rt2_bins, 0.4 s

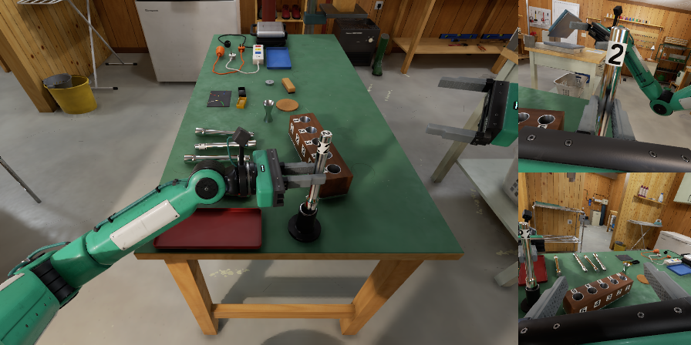R 636 -289 284, 38 92 -10, 87 -32 37, 110. L 508 -59 194, 22 -98 0, -98 -22 -1, 19. Camera 136 8 557, 70 9 -71, 12 -99 0

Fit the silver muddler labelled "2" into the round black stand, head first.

0 128 128 128 128 128 128 0 128 130 110 128 128 128 255
